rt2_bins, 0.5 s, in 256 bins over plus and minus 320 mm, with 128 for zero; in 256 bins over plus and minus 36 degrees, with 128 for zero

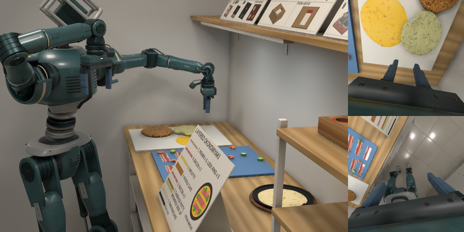R 323 -141 398, 0 0 -100, 0 -100 0, 110. L 325 681 152, -6 7 -100, -66 75 9, 41. Base. Camera 1384 -1329 711, -51 82 -25, 85 53 0

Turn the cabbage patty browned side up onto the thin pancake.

0 128 128 128 128 128 128 0 119 129 113 130 134 249 115 128 128 128
